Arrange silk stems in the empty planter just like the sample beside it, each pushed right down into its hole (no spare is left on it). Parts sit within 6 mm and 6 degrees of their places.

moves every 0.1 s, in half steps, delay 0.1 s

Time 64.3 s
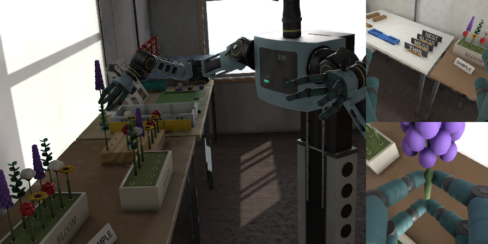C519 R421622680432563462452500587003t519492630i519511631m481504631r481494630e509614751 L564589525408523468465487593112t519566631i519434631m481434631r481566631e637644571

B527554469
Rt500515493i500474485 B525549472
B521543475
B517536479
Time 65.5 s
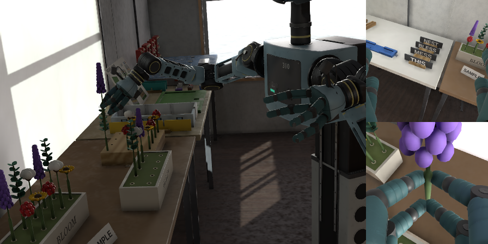C519 R423622669428563471462500593003t519492631i519511630m481504631r481494630e520614728 L547589497405523480476487596112t519566631i519434631m481434631r481566631e625644534

hold
hold
hold
hold
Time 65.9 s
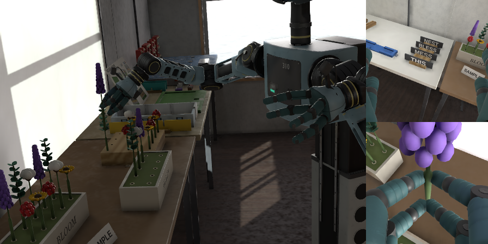C519 R423622669428563471462500593003t519492631i519511630m481504631r481494630e520614728 L547589497405523480476487596112t519566631i519434631m481434631r481566631e625644534

R499510478
R493520451
R474530418
R455532401
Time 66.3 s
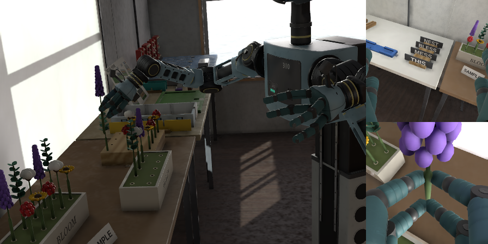C519 R422625664428563471462500593003t519492631i519511630m481504631r481494630e519616726 L547589497405523480476487596112t519566631i519434631m481434631r481566631e625644534

R443536389500502500500
R445538384500504500500
R459542381501512502500
R479544378501518502500
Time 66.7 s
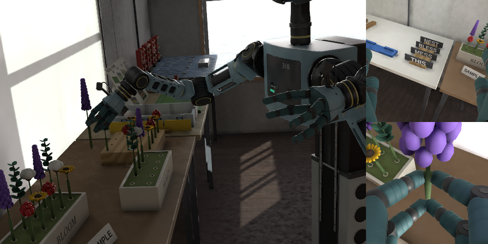C519 R411633642428563473465500594003t519492631i519510630m481504631r481494630e507623703 L547589497405523480476487596112t519566631i519434631m481434631r481566631e625644534

R511542378499524503500
R542538384499528503500e495526406
R572534405498532501500e507530427
R594536435500536500500e517534446
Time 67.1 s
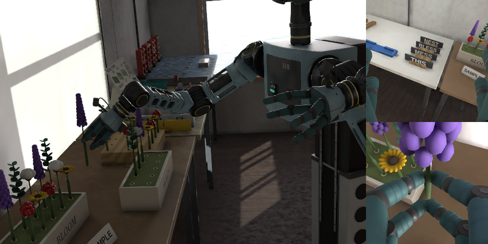C519 R416640622424563485480500598003t519492631i519510630m481504631r481494630e505628686 L547589497405523480476487596112t519566631i519434631m481434631r481566631e625644534

R610540471500538500500e531544470
R618544504500540500500e540548489
R617548527500540500500
R608550539500538500500e557558499
